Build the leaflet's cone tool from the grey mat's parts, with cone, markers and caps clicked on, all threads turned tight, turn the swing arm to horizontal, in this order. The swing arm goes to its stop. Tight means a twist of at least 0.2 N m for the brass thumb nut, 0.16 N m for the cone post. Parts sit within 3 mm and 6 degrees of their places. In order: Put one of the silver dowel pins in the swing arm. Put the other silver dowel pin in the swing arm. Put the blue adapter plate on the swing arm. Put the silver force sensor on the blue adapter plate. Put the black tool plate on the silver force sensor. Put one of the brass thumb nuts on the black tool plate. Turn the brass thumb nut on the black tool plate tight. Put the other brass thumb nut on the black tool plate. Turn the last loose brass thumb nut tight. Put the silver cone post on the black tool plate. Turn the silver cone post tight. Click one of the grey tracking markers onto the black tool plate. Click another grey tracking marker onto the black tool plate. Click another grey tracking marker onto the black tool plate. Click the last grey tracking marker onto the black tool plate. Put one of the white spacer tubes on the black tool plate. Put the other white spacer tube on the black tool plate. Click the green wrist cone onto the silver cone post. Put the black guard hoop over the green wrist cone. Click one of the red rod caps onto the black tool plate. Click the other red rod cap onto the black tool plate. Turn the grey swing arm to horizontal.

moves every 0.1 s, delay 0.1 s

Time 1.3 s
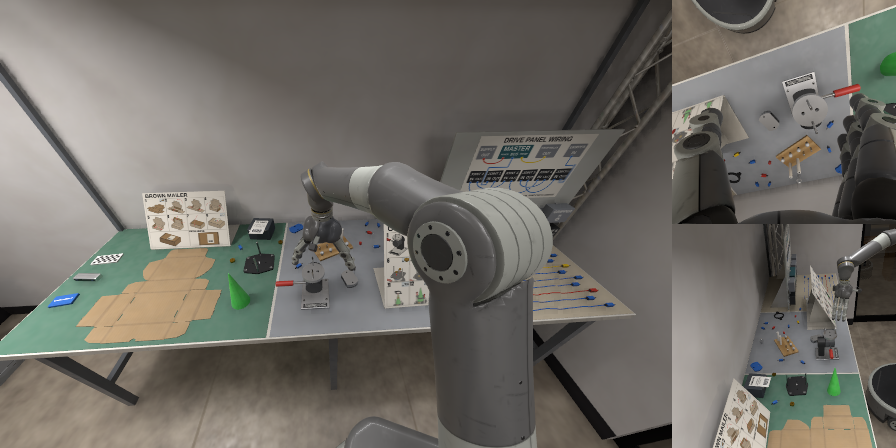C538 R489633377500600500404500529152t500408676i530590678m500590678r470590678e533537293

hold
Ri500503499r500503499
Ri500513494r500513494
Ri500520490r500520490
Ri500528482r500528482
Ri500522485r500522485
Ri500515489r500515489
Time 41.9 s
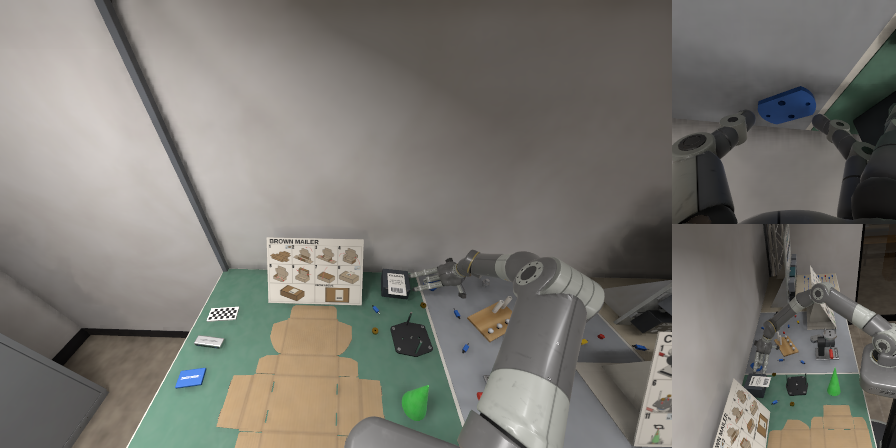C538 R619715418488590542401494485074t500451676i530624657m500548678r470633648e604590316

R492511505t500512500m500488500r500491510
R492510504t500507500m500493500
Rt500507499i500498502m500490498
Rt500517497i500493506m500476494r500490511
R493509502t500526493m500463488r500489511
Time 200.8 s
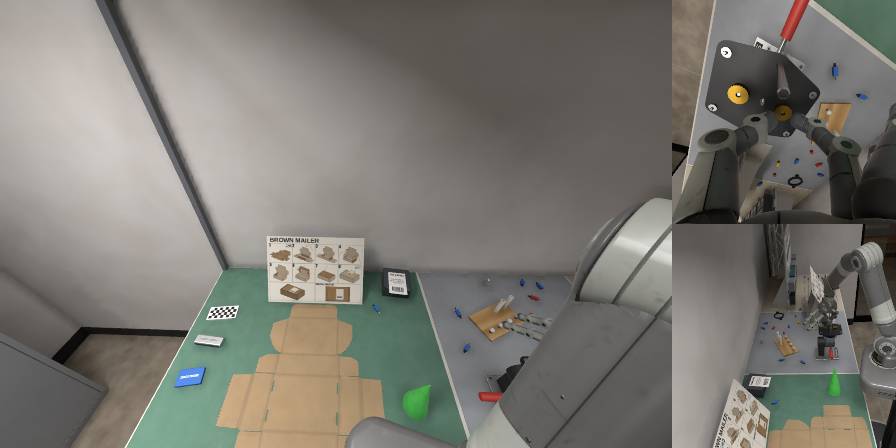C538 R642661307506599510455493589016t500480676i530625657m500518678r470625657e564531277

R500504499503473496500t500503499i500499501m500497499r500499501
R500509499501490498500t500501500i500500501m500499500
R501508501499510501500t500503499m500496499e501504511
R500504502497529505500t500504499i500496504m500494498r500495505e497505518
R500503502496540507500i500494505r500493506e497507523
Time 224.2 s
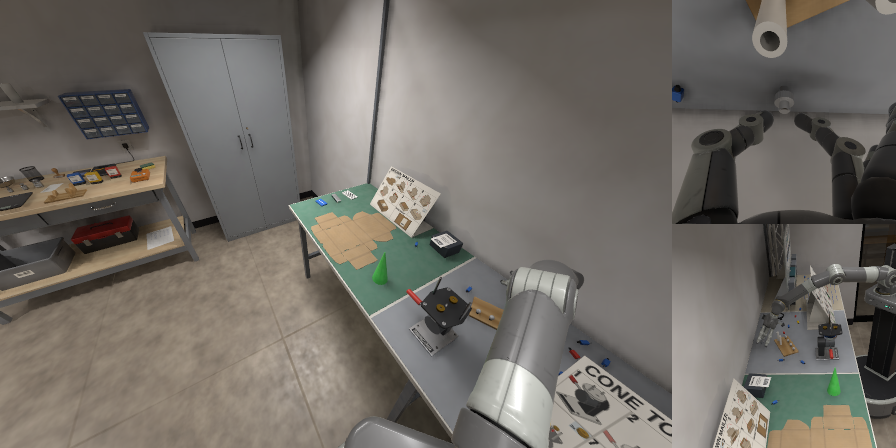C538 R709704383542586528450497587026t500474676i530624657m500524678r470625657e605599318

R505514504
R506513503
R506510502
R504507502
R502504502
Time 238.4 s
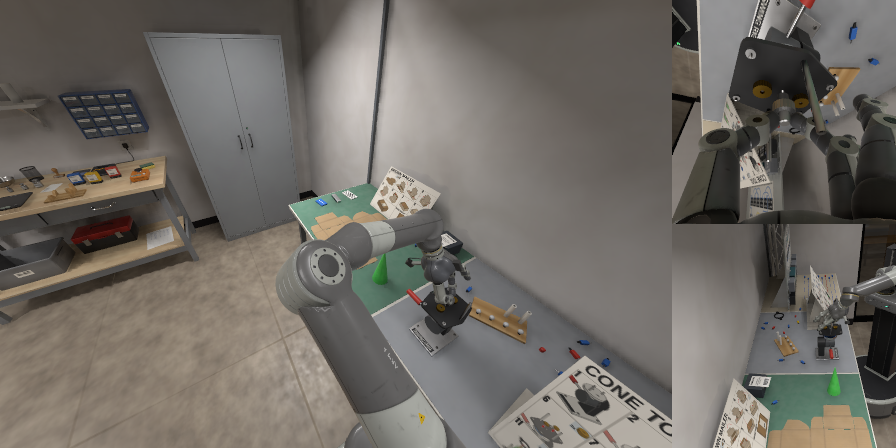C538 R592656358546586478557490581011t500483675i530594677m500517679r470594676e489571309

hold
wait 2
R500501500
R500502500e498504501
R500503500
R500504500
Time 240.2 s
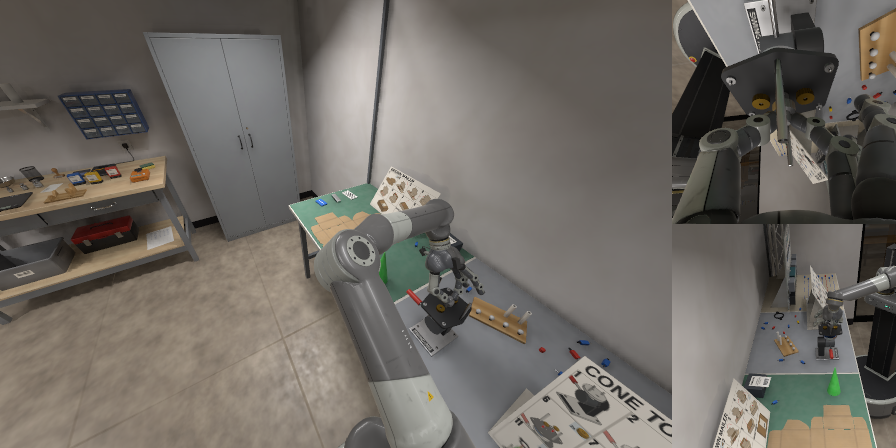C538 R592658358522586454596490526011t500484675i530595676m500518679r470595676e506578325

R505500501501538501500t500506498m500487495
R503500500500516501500t500499500m500501500
Rt500499500m500503500e505504503
Rt500497500m500504500
R501500500t500497500
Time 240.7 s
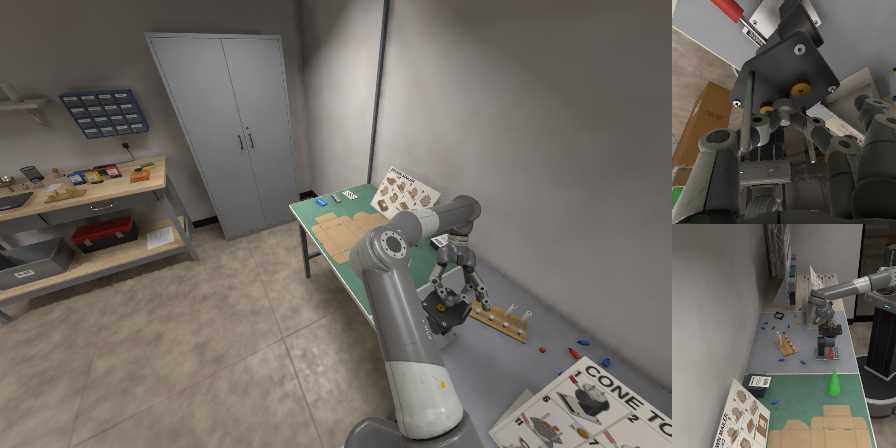C538 R593658358494586450596490472013t500482675i530595676m500519679r470595676e521583332

hold
hold
hold
R500495499511501499500t500499500
R499488497525502497500t500498500m500501500
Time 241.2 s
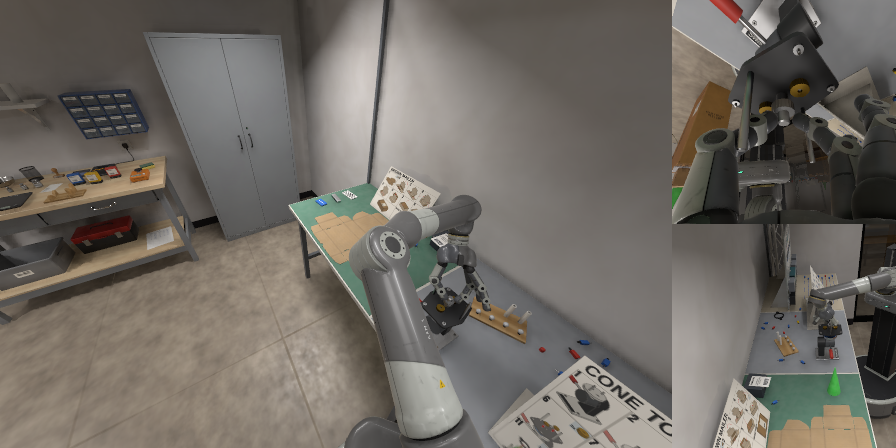C538 R593658358494587452596491472018t500480675i530595676m500521679r470595676e521583332

R498490493531502494500i500504498m500502500r500504498e455480472
R499500492532500491500i500515492m500501499r500516491e449493472
R500505495524487493500t500498501i500517491r500520489
R500502497510467497500i500521487r500520488
R501500499502454499500i500516488m500499500r500515489
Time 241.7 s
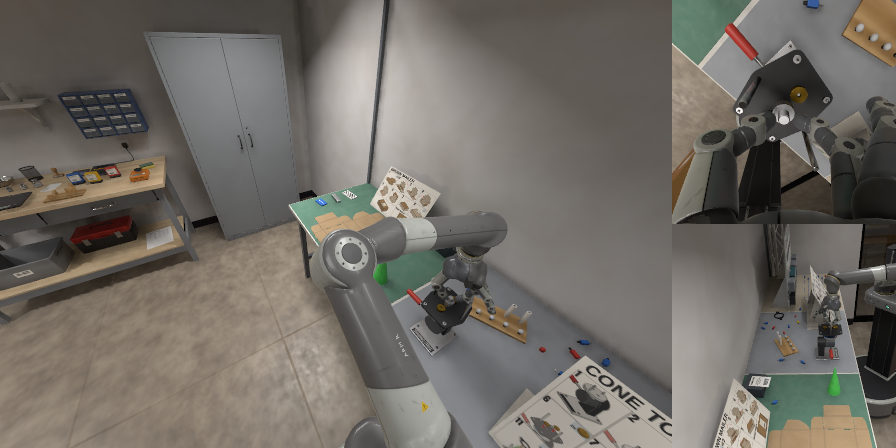C538 R593656357505600499598495482021t500478675i530609669m500522678r470611668e501574319

R501500500500451499500i500512491r500509492e513466481
R500499500500450499500r500506494
R499499499500451500500i500503497e521468481
R500500499500451500500i500501499r500503498
R501500500500451500500
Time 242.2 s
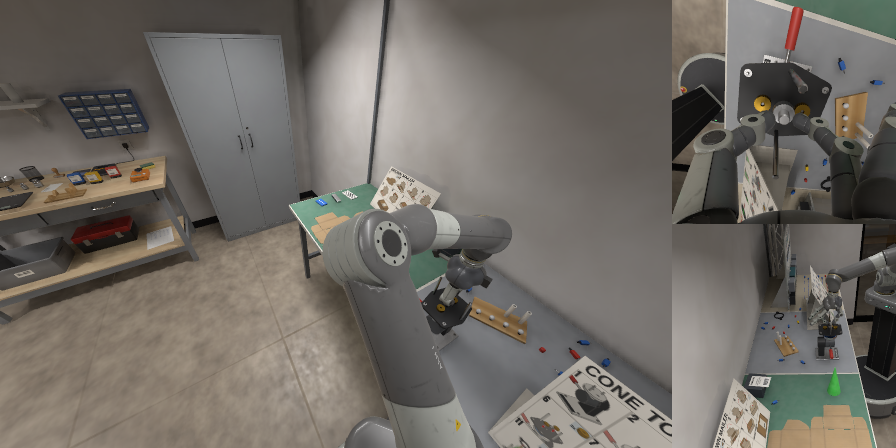C538 R593656357504600504571495570022t500477676i530623659m500521678r470623657e509555309

R500499500500451500500i500504496e528475483
R500499500500451499500t500501500i500503497m500499500
R500503500500464499500t500502500i500502498m500496499r500499501
R500507500500485500500t500505498i500499500m500491497r500497503
R500508500500513500500t500502500i500503497m500496499r500499500
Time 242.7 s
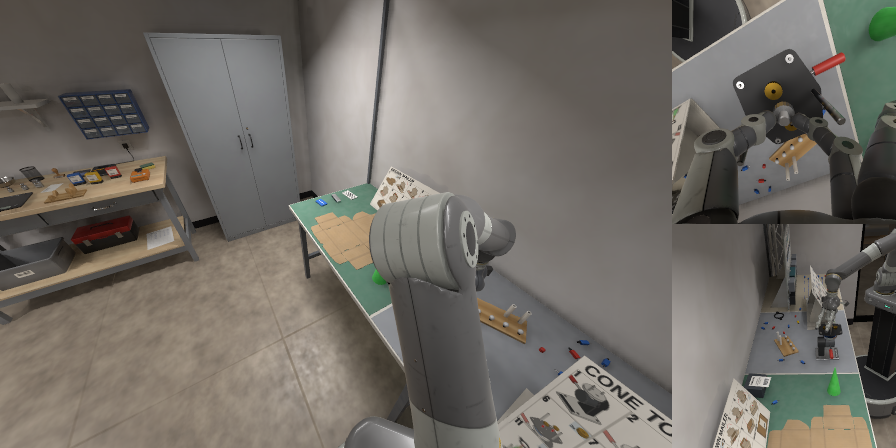C538 R593657357500600505499495600019t500478676i530621660m500519678r470625657e523542299

R500504500500539500500t500500501i500505496m500501501r500500499e476519515
R500503500500553500500i500508493m500502502r500502498e466528521
R500504500499557500500t500501500i500504496m500498500r500501500
R500504500499558500500t500504498i500497502m500495498r500496503e468536524
R500504500500557500500t500503499i500493506m500496499r500493506e471540524
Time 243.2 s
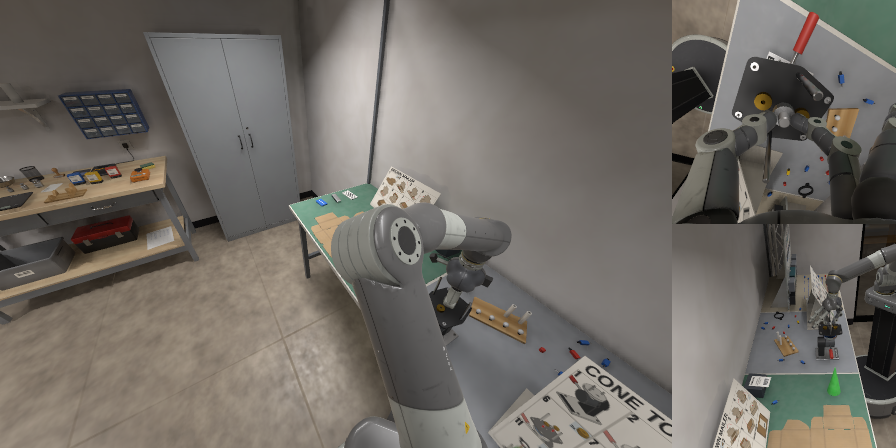C538 R593658357504600504571495570016t500478676i530624657m500518677r470625656e512552307

R501503500500557500500i500492506r500493506e475542523
R501503499500557500500i500492506r500498502
R501503499500557500500t500503499i500492506m500496499
R501503500500557500500i500493505r500501499e489543521
R501500500500542500500t500502499i500497502m500498499r500501499
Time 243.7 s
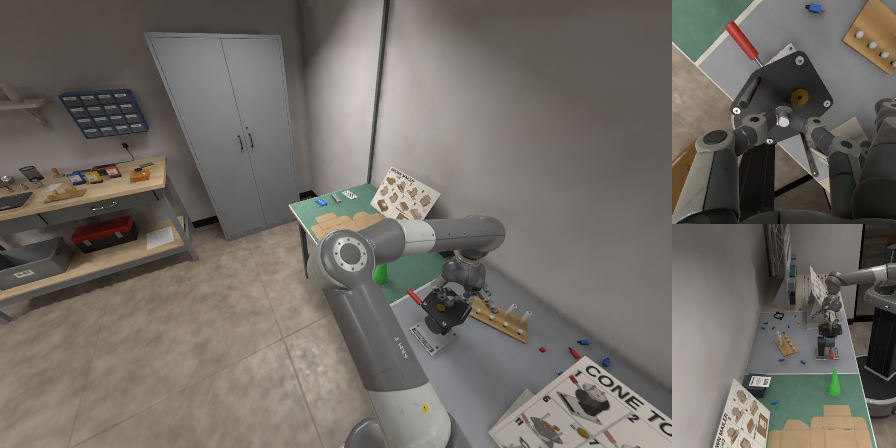C538 R593658357506600498595494470015t500479676i530613666m500517677r470616665e500573318

R501495500500519500500t500501500i500505496m500501501r500504496
R501494500500490501500t500498500i500513490m500504501r500508493
R500496500500462501500i500513490m500505501r500508493e506472487
R500499500500448500500t500497501i500509493r500506495e508464482
R500500500500444500500t500498500
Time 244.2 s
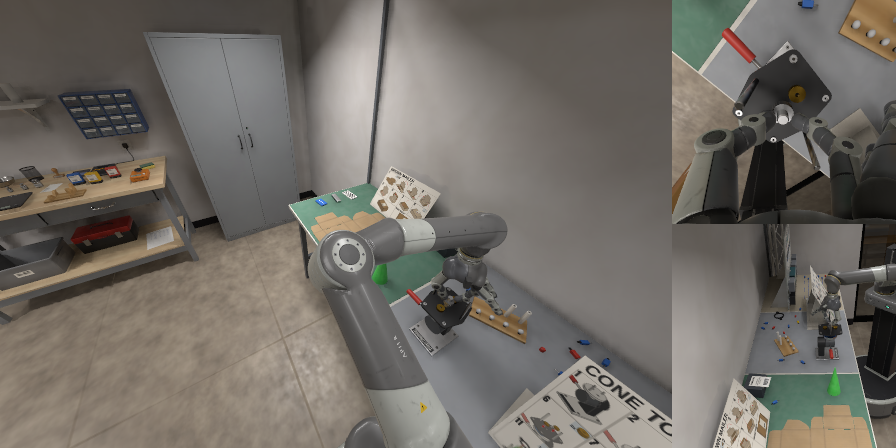C538 R593656357505600499598495481020t500477675i530622659m500521678r470623658e500574319

R500499499500444500500e517460478
R501499499500445500500
R500499500500445499500
R500500500500444500500e528467477
R500500499500444500500
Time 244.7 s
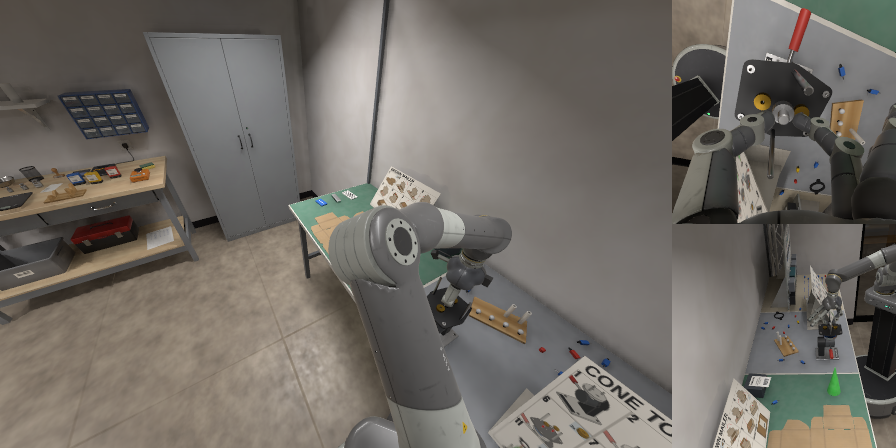C538 R593656357503600504563495578023t500476676i530625657m500522678r470625657e511553307

R500499500500445500500e531475481
R500502500500460500500t500501500m500497499r500499501
R500507500500483500500t500507498i500497502m500489496r500495504
R500508501500512500500t500502500i500499500m500496499r500499501
R500504500500539500500t500508497i500496503m500489496r500495504e476518514
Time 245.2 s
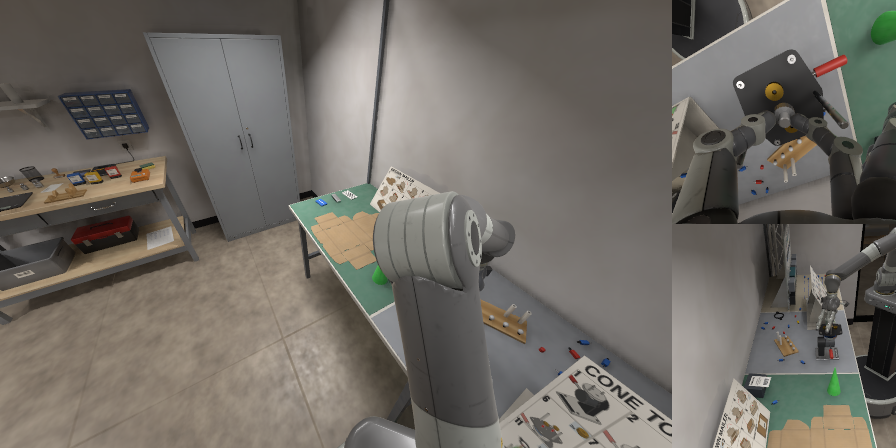C538 R593658357500600505501495600017t500478675i530623658m500518676r470622659e525542300

R500503499500553500500t500507498i500493506m500491498r500492506e466526519
R500503500500557500500t500504499i500494505m500493499r500492506
R501503499500558500500t500504499i500493506m500493498r500492506e467535523
R501503499500557500500i500492506m500492498r500493505
R500503499499557500500t500505499i500492505m500491497r500492505
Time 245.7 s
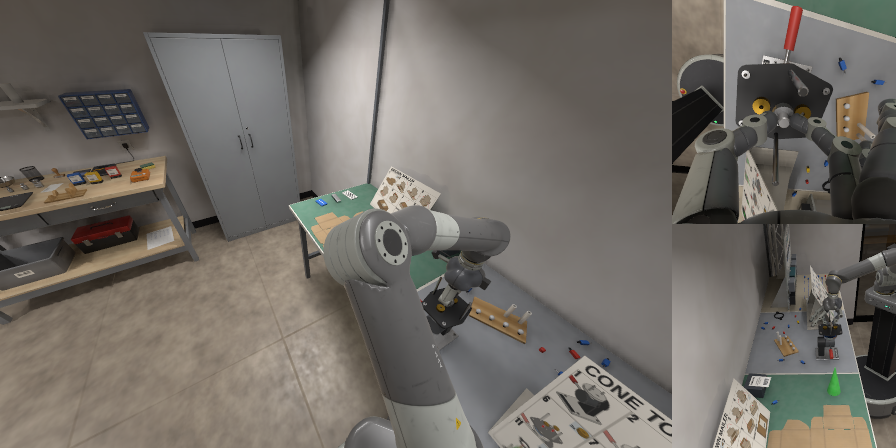C538 R593658357504600503585494553014t500480675i530616664m500517676r470614666e509555309

R500503499499557500500t500506498i500492505m500490496r500492505e479544523
R500503499500557500500i500492505r500492505
R500503499500557500500t500505498i500492505m500491497r500492505
R501503499500542500500t500504499i500492505m500492498r500492504e494532516
R501503499500519500500t500503499i500494503r500494503
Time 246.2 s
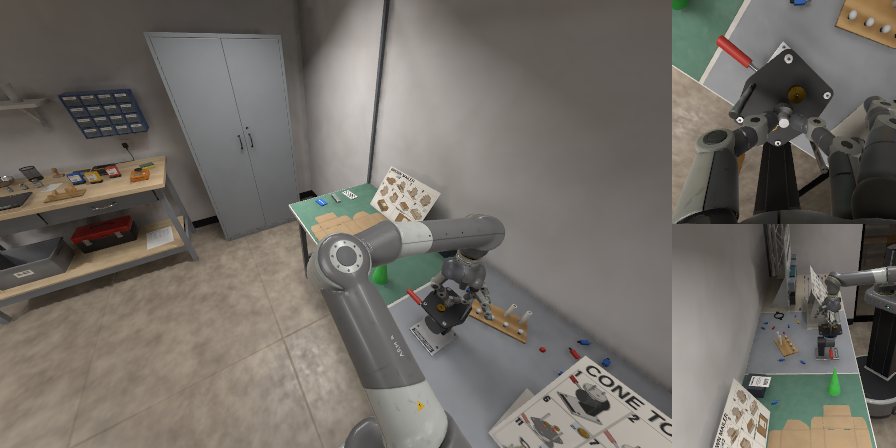C538 R593658357505600498588494453013t500480674i530603672m500517676r470602673e499577320

Ri500496502r500495502
Ri500497501m500493498r500496502
Rt500503499i500497501m500495498
R500500500i500501499m500496498r500502499
R500495499t500500501i500514492m500500499r500515492
R500494499500486500500t500498501i500523485m500504501r500524485
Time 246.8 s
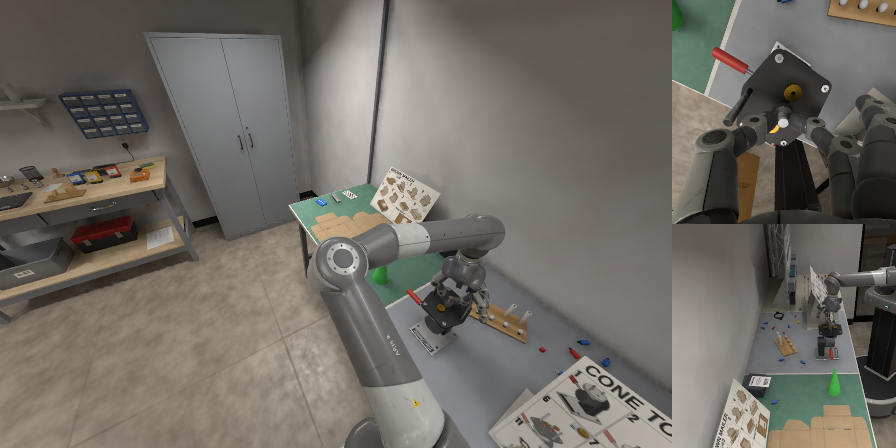C538 R593658357505600497584494446014t500479675i530596675m500516677r470595676e499580322

R500496500500463500500t500497501i500520487m500506502r500521486
R500498500500448500500i500514490r500516489e510463482
R500499500500444500500i500508494r500509493
R500499500499445500500i500506496r500506495
R500499500500445500500e522464478
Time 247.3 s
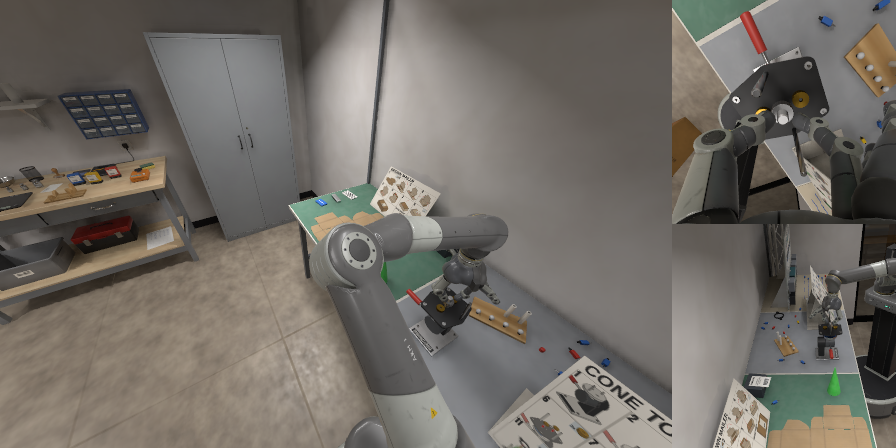C538 R593657357505600501599495513021t500477676i530621660m500521678r470622659e503565314

R500500499500445500500r500501499
R500500499500444499500
R500499500500444500500e531470479
R500499500500445500500m500499500
R501503501500460500500t500501500m500497499
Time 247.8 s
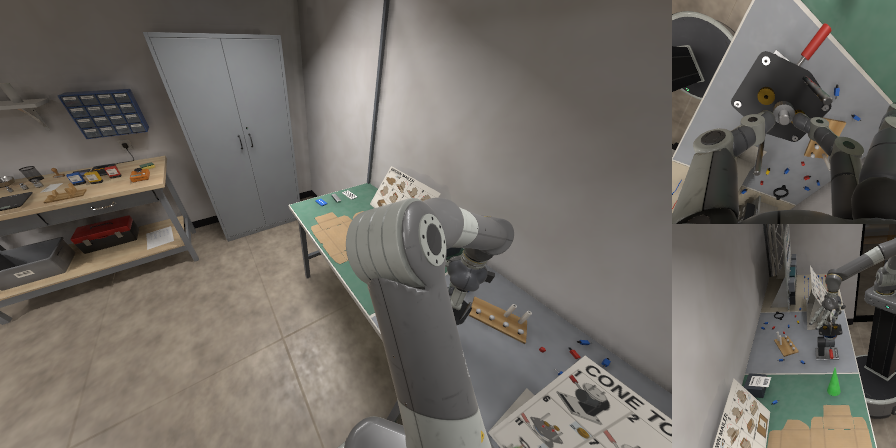C538 R593656357502600505534495594022t500477676i530624658m500521678r470625657e519546302

R500507500500483500500t500506498i500498501m500490497r500495504
R499507500500512500500t500502500i500501499m500496499r500499501e490508508
R499504500500539500500t500505499i500499501m500493498r500495504e474518515
R500503499500553500500t500504499i500498501m500495499r500494505e467525519
R500503500500557500500i500497503r500493506
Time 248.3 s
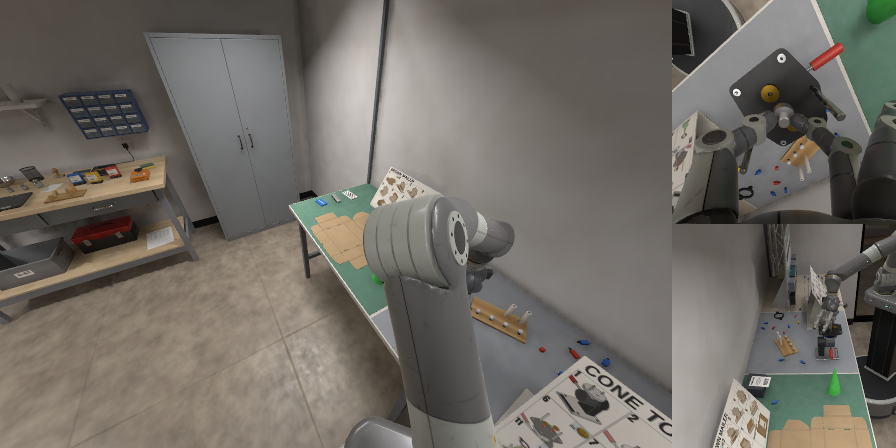C538 R593658357501600505525495597016t500478675i530621660m500518677r470622659e520545302

R500503500500558500500i500496503m500494499r500493505
R500503500499558500500t500504499i500492506m500493498r500492506e470539524
R500503500499557500500t500505499m500492498r500492505
R500503500500557500500i500492506m500493498r500492505e478543523
R500503499500557500500t500504499i500492505m500494499r500492505
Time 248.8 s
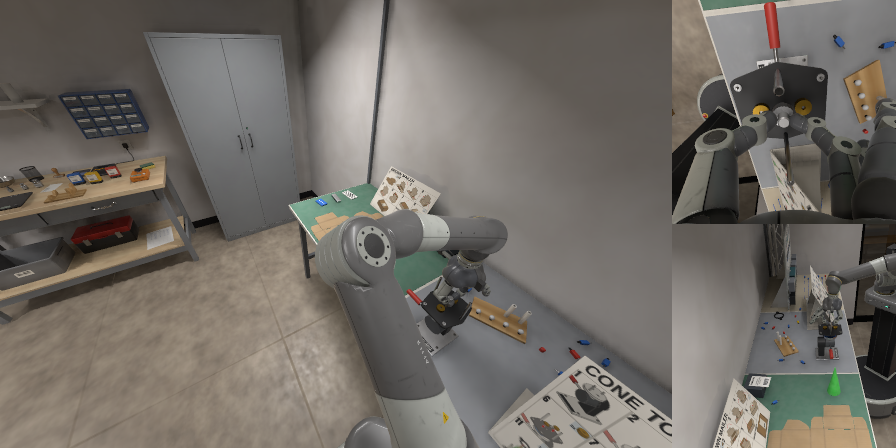C538 R593658357506600501597494523015t500479675i530613666m500517677r470611668e504563313

R500503500500557500500t500503499m500496499r500492505
R501500500500542500500t500502499i500498501m500497499r500497502e494530515
R501496499500519501500t500500499i500509494m500501500r500509494
R501494500500490501500t500498501i500515489m500504501r500516489
R500496500500462500500t500497501i500514489m500505501r500518487
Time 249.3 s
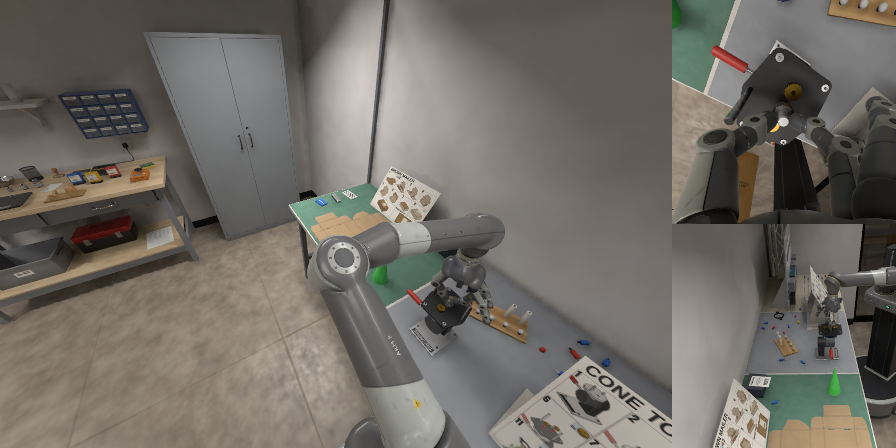C538 R593657357505600497584494446014t500479675i530608670m500517677r470604672e499579321

R499498499500448500500t500497501i500512491r500514489e509464481
R500499500500445500500t500498500
R500500500500444500500t500499500
R500500500500444500500e522463478
R500499500500444500500
